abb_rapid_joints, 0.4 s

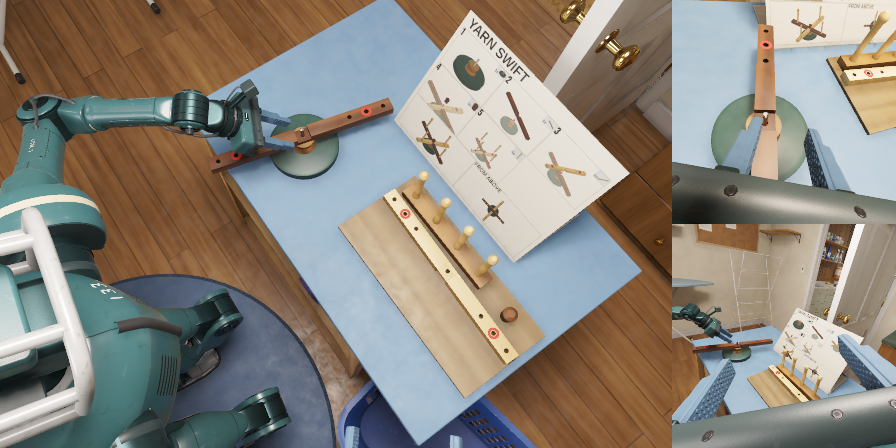R joints 2 68 44 122 -53 61 -43, 370 -290 430, 58 81 -10, 78 -51 37, 110. L joints 8 64 -10 124 -128 55 19, 491 298 117, 73 -25 -64, -33 -94 -1, 45. Torso joints 307. Base. Camera 321 -223 1074, 16 29 -94, 87 -48 0
T_ROB_R: MoveAbsJ [1.6,68.2,44.4,122.2,-52.6,61.1,-42.9], vmax, fine, tool0;
T_ROB_R: g_MoveTo 110.0;
T_ROB_L: MoveAbsJ [8.4,64.0,-10.2,124.0,-127.9,55.1,19.4], vmax, fine, tool0;
T_ROB_L: g_MoveTo 45.5;
Set_torso [307.4];
Set_base [0.0,0.0,0.0];

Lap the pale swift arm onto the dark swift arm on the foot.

T_ROB_L: MoveAbsJ [13.5,68.2,-11.9,122.6,-106.9,53.8,-0.6], vmax, fine, tool0;
